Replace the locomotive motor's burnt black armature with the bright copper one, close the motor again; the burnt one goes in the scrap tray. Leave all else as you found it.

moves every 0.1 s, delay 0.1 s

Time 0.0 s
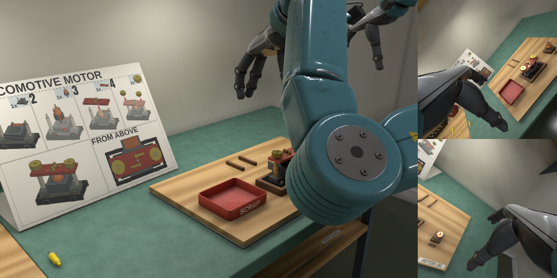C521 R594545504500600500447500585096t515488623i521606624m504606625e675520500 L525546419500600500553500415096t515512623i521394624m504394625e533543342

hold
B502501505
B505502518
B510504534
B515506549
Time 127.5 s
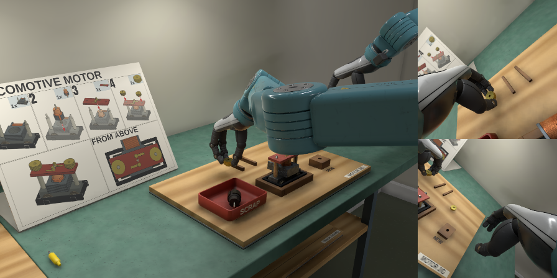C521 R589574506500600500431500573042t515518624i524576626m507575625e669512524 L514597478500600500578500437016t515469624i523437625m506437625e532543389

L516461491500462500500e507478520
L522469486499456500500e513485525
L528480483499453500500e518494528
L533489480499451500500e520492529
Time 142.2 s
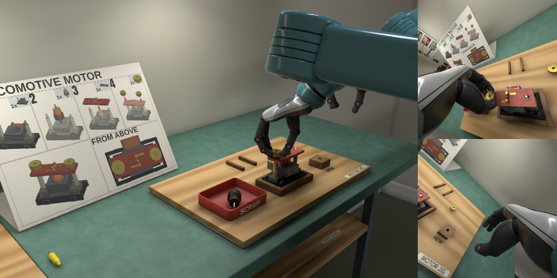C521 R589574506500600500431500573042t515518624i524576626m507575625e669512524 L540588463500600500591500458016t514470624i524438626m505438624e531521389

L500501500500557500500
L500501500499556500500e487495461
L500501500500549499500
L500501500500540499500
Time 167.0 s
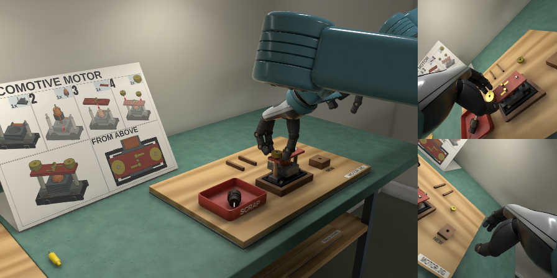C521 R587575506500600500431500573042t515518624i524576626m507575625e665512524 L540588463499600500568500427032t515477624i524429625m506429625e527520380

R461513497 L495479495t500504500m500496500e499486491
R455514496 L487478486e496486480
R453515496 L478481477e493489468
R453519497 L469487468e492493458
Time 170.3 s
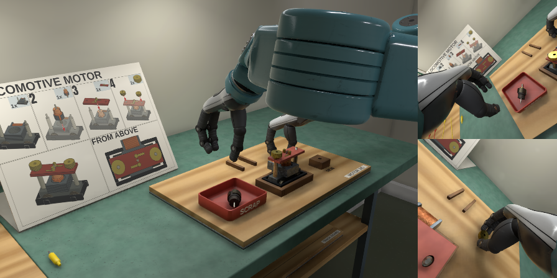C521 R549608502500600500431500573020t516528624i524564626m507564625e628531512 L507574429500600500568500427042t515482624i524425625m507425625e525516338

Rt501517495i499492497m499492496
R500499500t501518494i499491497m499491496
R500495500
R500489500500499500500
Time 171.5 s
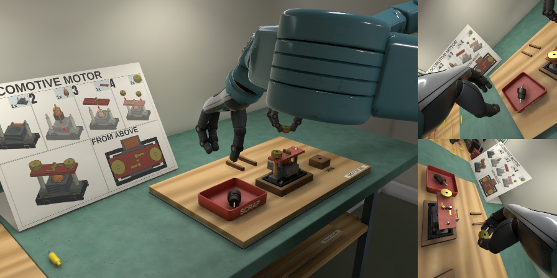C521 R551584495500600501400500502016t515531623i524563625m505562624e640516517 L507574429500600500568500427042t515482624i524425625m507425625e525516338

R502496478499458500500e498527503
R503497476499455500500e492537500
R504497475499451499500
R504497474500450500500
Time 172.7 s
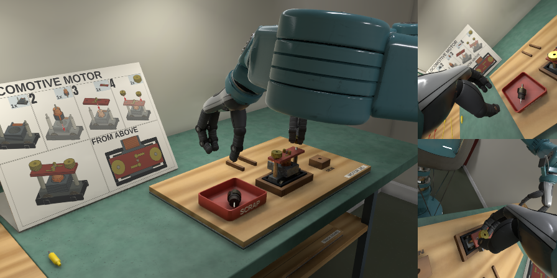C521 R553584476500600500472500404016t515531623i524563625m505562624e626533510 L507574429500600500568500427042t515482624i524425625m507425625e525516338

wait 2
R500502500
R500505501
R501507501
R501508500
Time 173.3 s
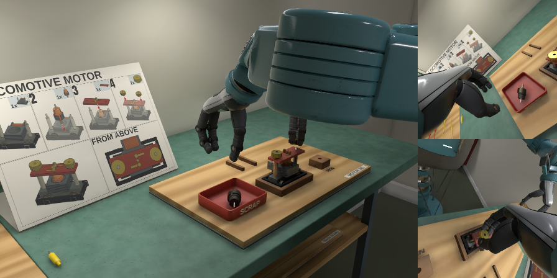C521 R553586476500600500472500404016t515531623i524563625m505562624e627533510 L507574429500600500568500427042t515482624i524425625m507425625e525516338

R500507500
R499505501
hold
Rt501516495i498490497m501493498
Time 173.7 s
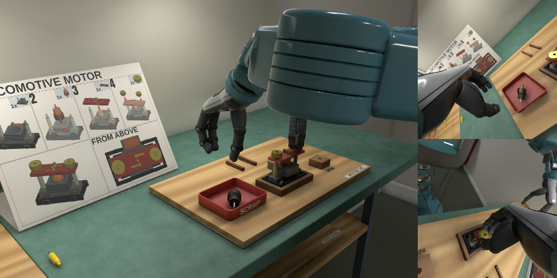C521 R553588476500600500472500404016t515531623i524563625m505562624e627535510 L507574429500600500568500427042t515482624i524425625m507425625e525516338

R500501500
hold
R500501500500502500500
R500501500500511500500
R501501500500523500500
R500501501501534500500e522485515
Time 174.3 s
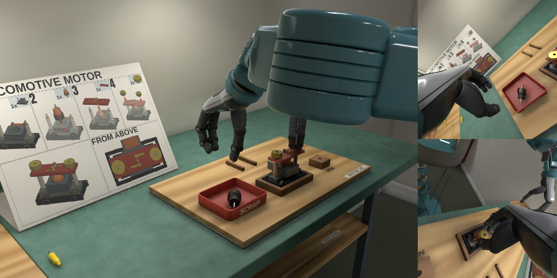C521 R553588476500600500461500408017t515531623i524563625m507563625e631534513 L507574429500600500568500427042t515482624i524425625m507425625e525516338

R500501501501540500500e522474514
R501501501500541500500
R501501500499538500500
R501501500499535500500
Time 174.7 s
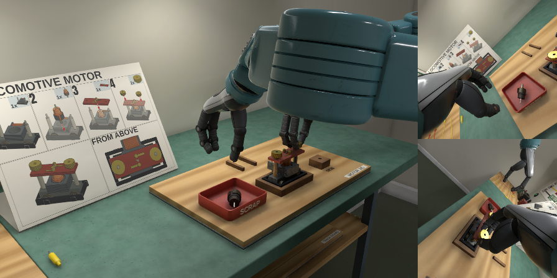C521 R554588476500600501417501444017t515531623i524563625m507563625e637523517 L507574428500600500568500427042t515482624i524425625m507425625e525516338

R501501500499534500500e500489499
R500501500500536500500
R500501500500539500500
R500501500500541500500
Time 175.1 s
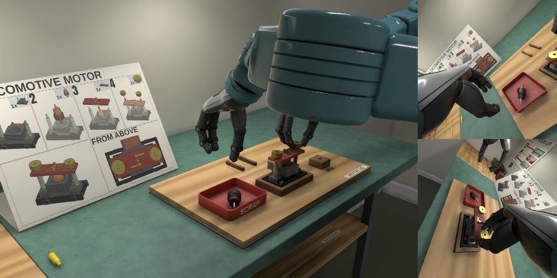C521 R554588476500600500401500486017t514531623i524563625m507563625e637520517 L507574429500600500568500427042t515482624i524425625m507425625e525516338

R500501500500548500500
R500501500500554500500e467505479
R500501500500556500500
R499501500500556500500e461504467
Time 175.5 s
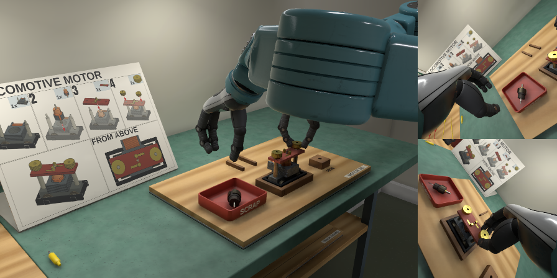C521 R554588476500600500415500553017t514531623i524563625m507563625e628522511 L507574429500600500569500427042t515482624i524425625m507425625e525516338

R500501500500557499500t503517495
R500501500500557499500
R500502500500556499500e470507463
R500501500500556499500
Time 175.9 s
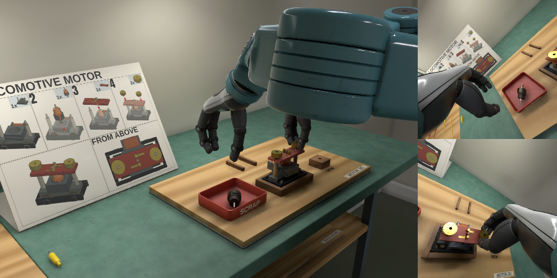C521 R553588476499600499483501598017t515530624i523562625m507562625e613526497 L507574428500600500569500427042t515482624i524425625m507425625e525516338

R500501500501556499500
R500501500500553500500e481507466
R500501500500542500500e487497472
R500501500500528500500t502512497i499494498m500495498e491496480
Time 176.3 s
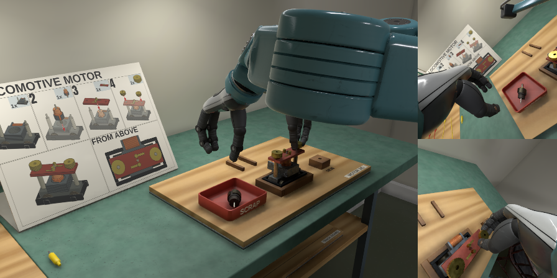C521 R553588476500600500566500575017t515530624i523562625m507562625e602529479 L507574429500600500568500427042t515482624i524425625m507425625e525516338

R500500501500513500500t501503500i500499500m500499500
R500499501500500500500t500499500i500501500m500501500
R500499501500486500500t500499500i500502500m500502500
R500498501500472500500t500499500i500502500m500502500e508496518
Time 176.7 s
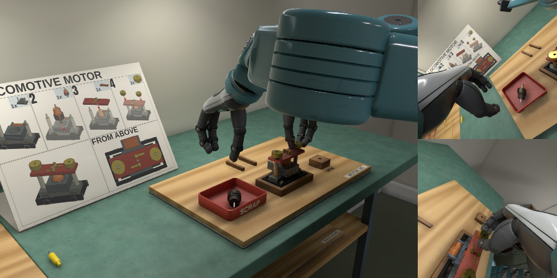C521 R554588476500600500576500565020t514528624i524563625m507563625e602527478 L507574429500600500568500427042t515482624i524425625m507425625e525516338

R500498500500458500500t500498500i500503500m500502500e514498528
R500499500500448501500t500495499i500505500m500506500
R500500500500445501500i500505500m500506500e520484533
R500500500500444500500t501497500
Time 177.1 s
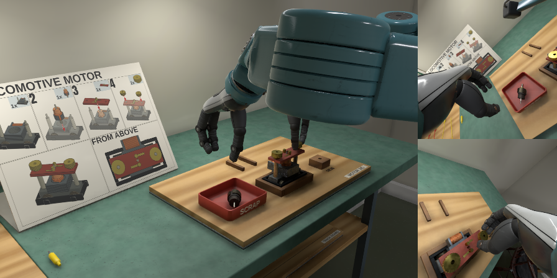C521 R553587476500600500530500595026t514525624i524567625m507566625e607526488 L507574429500600500568500427042t515482624i524425625m507425625e525516338

R500500499500444499500i500502500
R500500500499444499500
R501500500499444500500
R501500500499444500500e538495532
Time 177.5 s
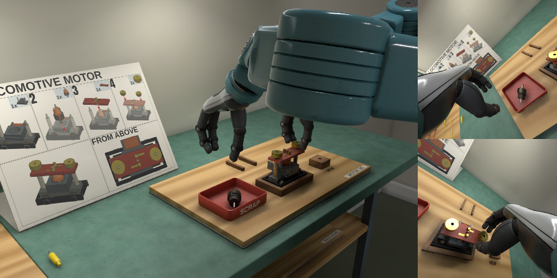C521 R553587476500600500440500580033t515522624i524570625m507571625e622520506 L507574429500600500568500427042t515482624i524425625m507425625e525516338

R500500500499444500500
R500500500499447500500e532499521
R500500501499454500500
R499499501499460500500
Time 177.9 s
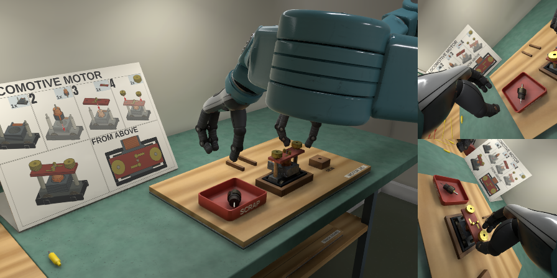C521 R554587476501600501401501512033t515522624i524570625m507571625e635518515 L507574429500600500568500427042t515482624i524425625m507425625e525516338

R499500500499463500500
R499500501499465501500
R499500501500467501500
R499500501500467500500e498531501
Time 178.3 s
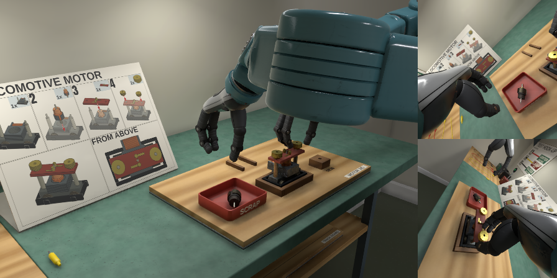C521 R554587476500600500407500464033t515522624i524570625m507571625e638520517 L507574429500600500568500427042t515482624i524425625m507425625e525516338

R499500500500462500500e493546497
R500501500500456500500e483547488
R501502500500451500500
R500502500501447500500
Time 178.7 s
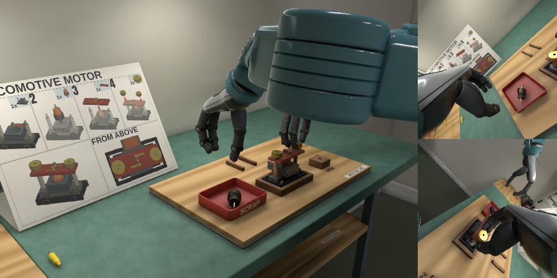C521 R553587476500600500440500420033t515522624i524570625m507571625e634536515 L507574429500600500568500427042t515482624i524425625m507425625e525516338

R499501499501450500500t500505500i500497500m500495500
R500501499501460500500i500492500
R500501500501473500500i500497500m500495500
R500501501501487500500t500504500i500496500m500495500
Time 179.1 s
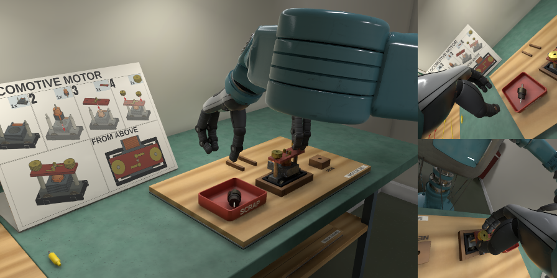C521 R554588476499600499510499401024t515526624i524566625m507566625e616539500 L507574429500600500569500427042t515482624i524425625m507425625e525516338

Ri500497500
R500500500t500504500
Rt500502499i499500500
Rt500510497i499497499m499495498
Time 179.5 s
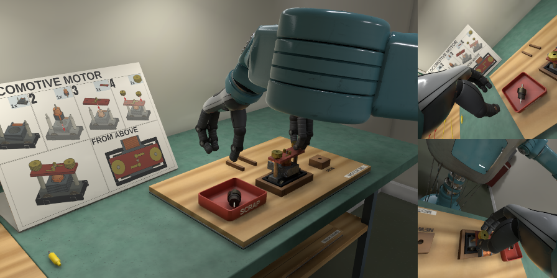C521 R554588476500600499517499401020t515528624i524563625m507563625e615538499 L507574429500600500568500427042t515482624i524425625m507425625e525516338

R500501501501505499500t501513496i499495498m499494497
R500501501501516499500
R500501500500531500500t501512497i500495499m500493498e527503527
R500501501500545501500t501513497i499494499m500493498
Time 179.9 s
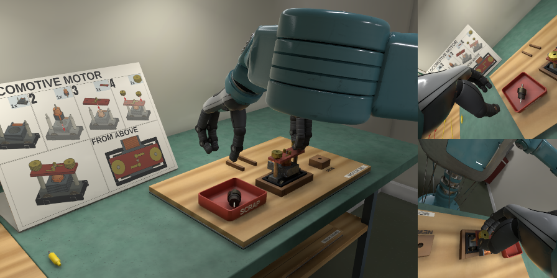C521 R553588476500600501501501400018t515530624i523563625m506563625e621539505 L507574428500600500568500427042t515482624i524425625m507425625e525516338

R500501501500551500500t501515496i499493498m500492497
R500501500499550500500t501516495i499492497m500491496e537493525
R500501500499547501500t501517495i499491497m499490496
R500501500500544501500
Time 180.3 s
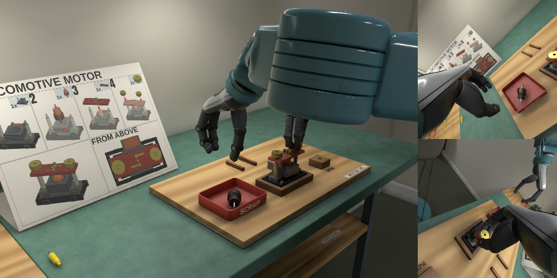C521 R553588476501600501441501419017t515531624i524563625m507562625e634538514 L507574429500600500568500427042t515482624i524425625m507425625e526516338

R500501500500541500500i498492498
R500501500499541500500e505496503
R500501500499542501500
R500501501500543500500
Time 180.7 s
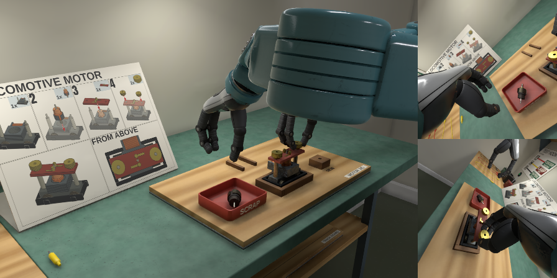C521 R554588476501600501405501470017t515530624i524562625m506562625e639533518 L507574428500600500568500427042t515482624i524425625m507425625e525516338

R500501501500547500500
R499501500500552500500
R499501501500556500500e464504477
R499501501500557500500
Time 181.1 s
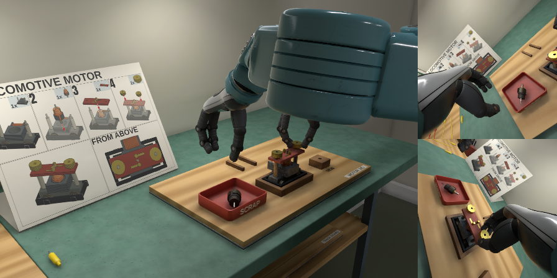C521 R554588476500600500407500538017t515530624i524563625m506562625e633535514 L507574428500600500568500427042t515482624i524425625m507425625e525516338

R500501501501557499500e460505466
R501502500501557499500e460490463
R501502500501557499500e462473461
R500501501501557499500e468471460
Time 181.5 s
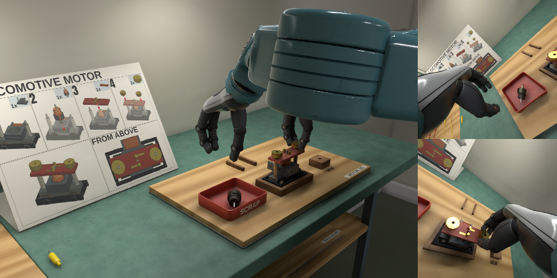C521 R553588476500600500477500597017t515530624i524562625m506562625e613531497 L507574429500600500569500427042t515482624i524425625m507425625e525516338

R500500501500557500500e474489462
R500500501500557500500e479504464
R500501500500550500500e482504467
R500501500501539500500e489499474
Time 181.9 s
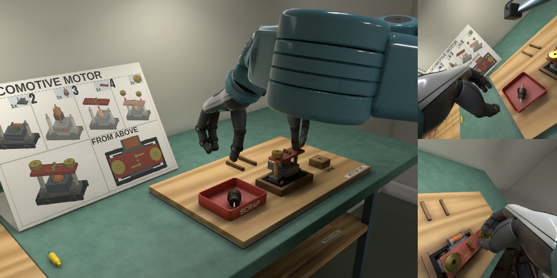C521 R553588476500600500549500587017t515530624i524562625m506562625e605529484 L507574428500600500569500427042t515482624i524425625m507425625e525516338

R500500500500524500500t501509498i499496499m500496499
R500500500500509500500t499500500i500499500m500499500e497498493
R500499500500495500500t500499500i500501500m500501500
R500498500500482500500t500499500i500502500m500502500e505497512
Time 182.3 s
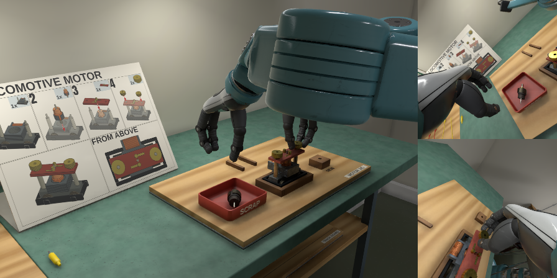C521 R553588476500600500579500561018t514529624i524563625m506562625e601529477 L507574429500600500568500427042t515482624i524425625m507425625e525516338

R500498500500467500500t500498500i500502500m500502500
R500498500500454500500t500498500i500503500m500503500e516494530
R500499501500447500500t500495500i500505500m500506500
R500500500500445500500i500505500e522483533
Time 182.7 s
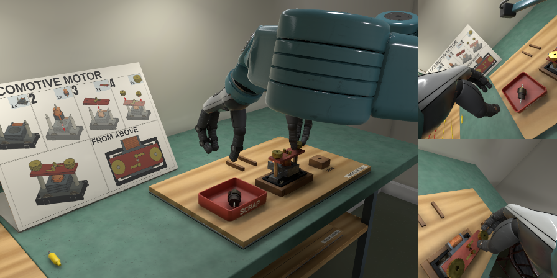C521 R553587476500600500534500594024t514526624i524566625m506566625e607525489 L507574429500600500568500427042t515482624i524425625m507425625e525516338

R500500500499444500500t501497500m501504500
R500500499499444500500i500502500
R501500500499444500500
R501500500500444500500
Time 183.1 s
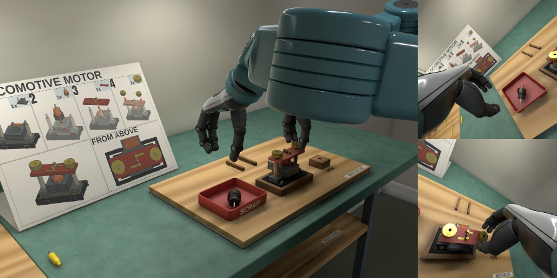C521 R553587476500600500453500588033t515523624i524570625m506571625e619520503 L507574429500600500568500427042t515482624i524425625m507425625e526516338

R500500500500444500500e538496531
R500500500499444500500
R500500500499448500500
R500500501499456500500e521497512
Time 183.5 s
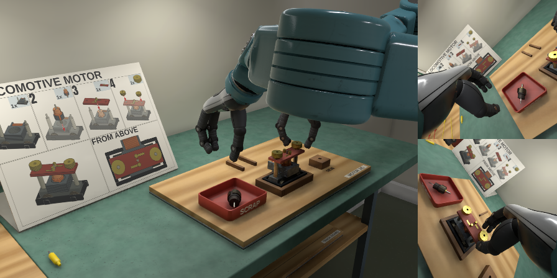C521 R554587476501600501403500524033t515523624i524571625m507571625e634519515 L507574429500600500568500427042t515482624i524425625m507425625e525516338

R499500501499461500500
R498499501499464500500
R498500501499466500500
R499500501499467500500e501523503
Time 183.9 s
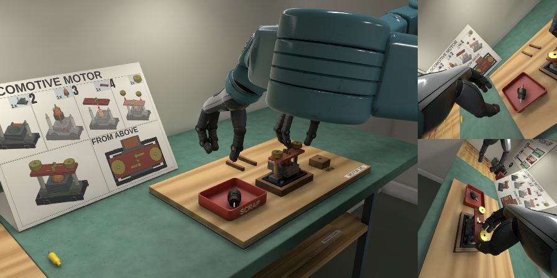C521 R554587476501600501404501472033t515523624i524571625m507571625e637518516 L507574429500600500568500427042t515482624i524425625m507425625e525516338

R499500501500466501500e497539501
R500500500500460500500e491549495
R501501500500455500500e480543486
R500502500500450500500
